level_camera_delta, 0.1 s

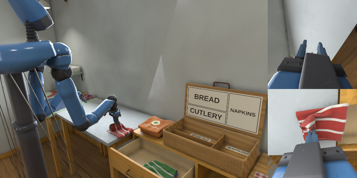R -190 677 1431, 5 98 19, 69 11 -71, 3. L -504 567 1649, 40 83 39, -60 56 -57, 40. Base. Camera 1547, -2 27 96, 100 7 0

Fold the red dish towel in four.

R493512507497500499498 B500500500
